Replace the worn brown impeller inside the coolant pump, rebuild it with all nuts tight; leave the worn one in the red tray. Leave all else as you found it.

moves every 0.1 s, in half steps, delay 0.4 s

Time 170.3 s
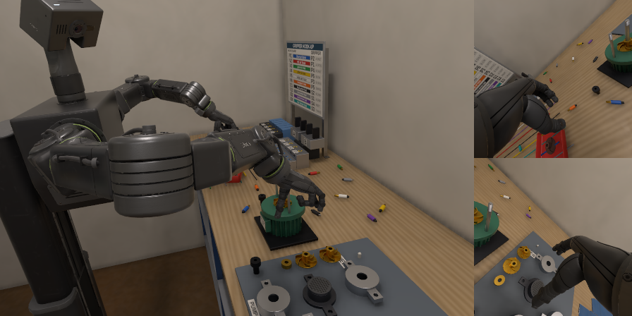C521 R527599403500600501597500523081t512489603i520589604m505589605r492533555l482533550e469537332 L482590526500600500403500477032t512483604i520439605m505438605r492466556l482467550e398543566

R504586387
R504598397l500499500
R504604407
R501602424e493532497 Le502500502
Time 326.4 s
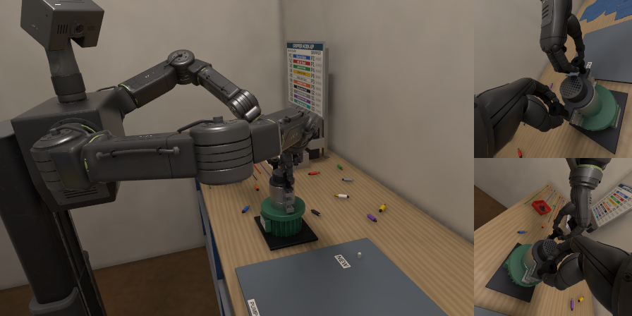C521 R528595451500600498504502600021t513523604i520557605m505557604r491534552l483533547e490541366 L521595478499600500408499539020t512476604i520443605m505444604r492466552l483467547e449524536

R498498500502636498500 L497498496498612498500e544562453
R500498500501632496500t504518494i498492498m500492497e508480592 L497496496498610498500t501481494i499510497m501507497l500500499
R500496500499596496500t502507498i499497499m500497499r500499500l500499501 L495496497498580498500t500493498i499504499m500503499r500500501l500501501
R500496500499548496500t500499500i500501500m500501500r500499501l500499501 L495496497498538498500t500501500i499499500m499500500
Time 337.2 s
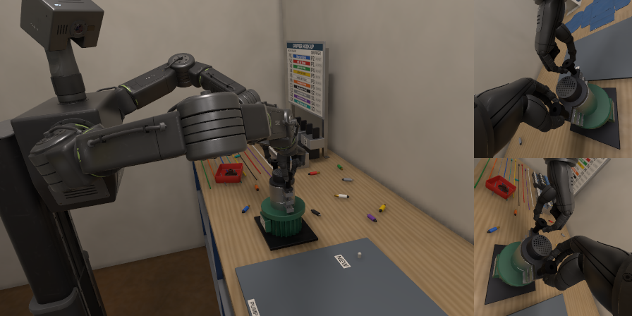C521 R527595451500600500550500587020t510524604i521556605m505556604r492534553l483533547e488531365 L521595478499600501419499558020t514477604i520444606m504445605r492466554l482467549e448526538

R496496499500590498500t513522492r500500498l500501498 L493496495500590498500t490481493i498514496m501508496r500500498l500500498e539544458
R496496501500590500500 L491496496500592500500t488478492i498515495r500500498e544524442
R493496505500578500500t514520493i498489496m500495498r500501498 L494496499498578498500t487478492m501509496r500500498l500499498
Rt514519493i498487495m500497499l500501499 L496496501498552500500t486478491i499511496r500499498
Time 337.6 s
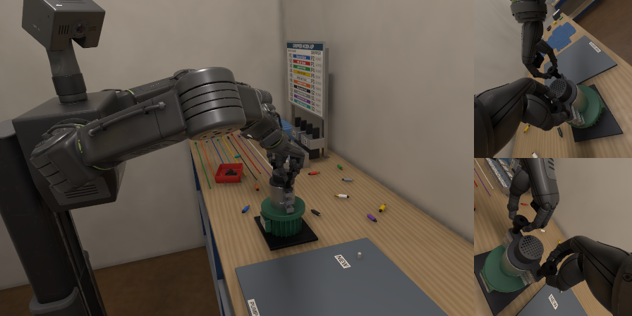C521 R528595451500600500588500548017t505525603i520555605m505554604r492534550l482533545e487523371 L522595478500600500460500592017t522476604i520443606m504449605r492466551l483467546e451542538

R494496509498526498500 Lt485478491i499508497m500510495
Rt509519493i498486496m500494498r500501499
L503498504
L503498504502502498500t484478491i499506498r499499499l500499499
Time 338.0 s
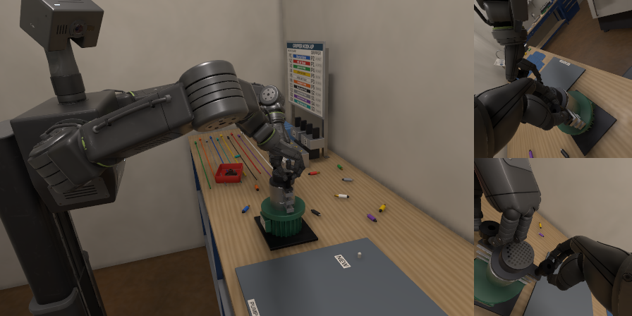C521 R528595450500600501600500509012t505528602i520556605m505550603r492534548l482534543e488522378 L521595477500600500500500600015t522476604i520448604m505447605r492466549l482467544e456545533

hold
R496496511500498502500t510516495i498487496r499501500
Rt510514496i499488497m500495499
Rt510513496i499489497m500496499
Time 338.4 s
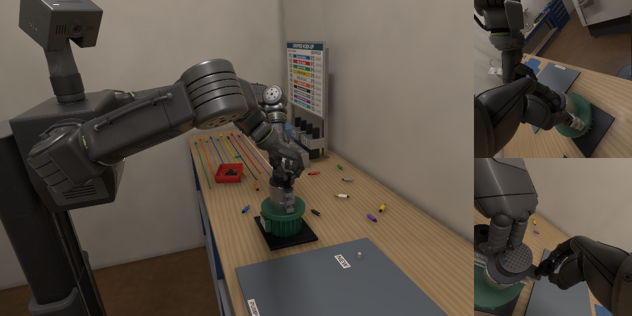C521 R528595450501600500600499501010t504530602i520556605m505550603r492535547l482535543e488522381 L520595477499600499507501600015t522475604i520449604m505447605r492466548l482466544e457545530

Rt510513496 Lt490482494i499504499m500508497r500499500
R494496511t510507498i499493498m500500499r500500501l500500501 L503496504t494493499i500502500m500503499
R494492511t509495501i499502499m500508501r501497503l500499503 L503492504t500501500i500499500m500499500r500501500
R494484509t509486502i500508500m501514502r500499505l501498506 L503486504t499501500m500499500r500501500
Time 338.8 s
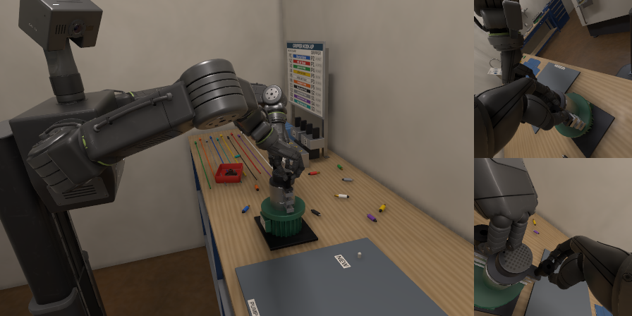C521 R528595450501600500600499502010t504530602i520555606m505549603r491536547l482535543e488522381 L520595477500600499508501600015t522475604i520449604m505447605r491465547l482465543e458546530

R493474507t510486502i500509500m501514502r500499504l500499503 L499476506502498500500t498502500i500499500m500498500
R493460493t508489501i500507500 L492460510502492500500t497501500i500498500m500498500
R489446476t503498500i499500500m499500500r500500502l500500501e486470472 L481448516502484500500i500500499
R477438447500496500500t500496500i500503500m500503500e476462441 L469444527502472500500t497507500i500494500m500493500r500500502l500500501
R468434419500494500500t499492500i500509500m500509500r500500502 L456448535500462500500t494512500i500487501m500487500r500501505l500501503
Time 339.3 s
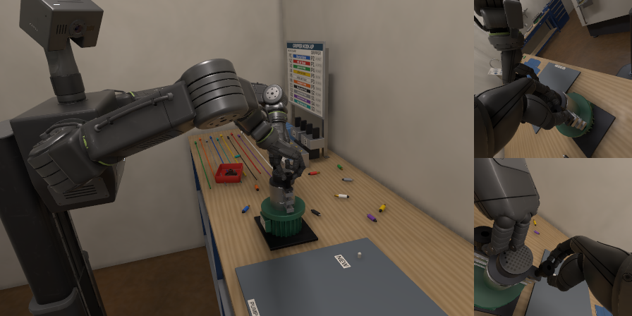C521 R528594451501600500600499502028t509519604i520560605m505559605r492534551l482533547e488521381 L521594477500600499508501600020t524478604i521446605m505445605r491465547l482465543e458545530

R460438400500492500500t499487500i500514500m500515500r500500502l500500501 L447454543500456500500t493516500i499482501m500483500l501502504e434464570
R458440388498490502500t499484500i500517500m500517500 L444460546500452500500t494518500i499481500m500483500l500501504e426464570
R457444386498490502500t500483499i500516499m500517500l500500501 L444464548500452500500t496518500i499481500m500483500r500500502e423466564
R459448386498492502500i500511499l501500501 L442466548498452500500t498516499i500485499m500484500r500500502l500500502e422472558
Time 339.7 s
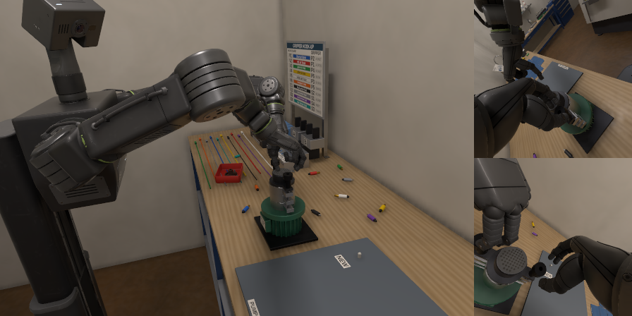C521 R526587448500600500600499503038t514513604i520564605m505564605r491534553l482533548e486517377 L519587480500600500500500600024t521480604i521443604m505442605r492465548l482465543e455541534

R461454398498492502500 L443466550498452500500
R466460411 L443466550498452502500r500500502l500500501
R473470434498494500500 L443466550500452502500l500500501
R481478455 L445466550500454502500
